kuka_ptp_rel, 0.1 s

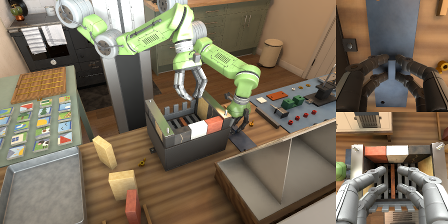R joints -46 0 39 80 118 121 -91, 489 105 236, 47 0 -88, -1 -100 0, 19, tips 19 -17 146, 18 17 147, -18 17 147, -18 -17 147. L joints 14 5 37 41 150 99 45, 520 308 23, 0 0 -100, 1 100 0, 8, tips 18 12 146, 18 -12 146, -18 -12 146, -18 12 145. Torso joints 835. Base. Camera 979 -189 631, -71 29 -64, 39 92 -1

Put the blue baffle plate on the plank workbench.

R: PTP_REL {A1 0.02, A2 0.13, A3 -2.26, A4 -0.33, A5 1.94, A6 -3.42, A7 2.70}
R: GRIP(18.5)
L: PTP_REL {A1 -0.01, A2 0.07, A3 -0.05, A4 -0.06, A5 0.02, A6 -0.05, A7 0.03}
L: GRIP(0.0)
L: SET_thumb({thumb_x 0.0, thumb_y 9.0, thumb_z 4.0})
L: SET_index({index_x 0.0, index_y -13.0, index_z 7.0})
L: SET_middle({middle_x 0.0, middle_y -12.0, middle_z 6.0})
L: SET_ring({ring_x 0.0, ring_y 12.0, ring_z 6.0})
